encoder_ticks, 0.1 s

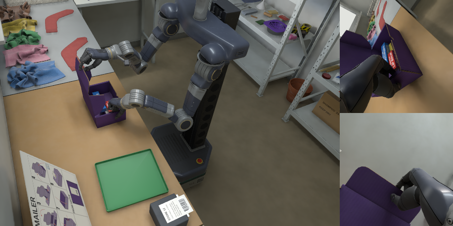R joints 4 37 -34 107 -20 -57 32, 606 -41 281, 80 10 -59, 59 7 81, 0, tips 16 38 122, 16 55 123, 7 45 63, -10 42 56, -22 41 51. L joints 14 28 -21 98 43 -93 -68, 496 83 49, 33 1 -94, -10 99 -3, 0, tips 12 -36 123, 17 -53 124, 6 -46 62, -10 -43 56, -22 -42 51. Torso joints 533. Base. Camera 771 1018 1087, -37 -59 -72, -89 45 10
2089,2474,1663,3268,1821,1400,2407,0,16,38,122,16,55,123,7,45,63,-10,42,56,-22,41,51,2205,2369,1812,3165,2537,987,1272,0,12,-36,123,17,-53,124,6,-46,62,-10,-43,56,-22,-42,51,533,0,0,2048

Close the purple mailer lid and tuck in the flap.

2091,2461,1661,3269,1812,1413,2410,0,19,64,110,21,34,113,6,45,63,-10,44,55,-21,41,51,2207,2356,1810,3142,2534,998,1252,0,19,-66,109,23,-26,109,6,-45,63,-10,-43,55,-21,-41,51,531,0,0,2048
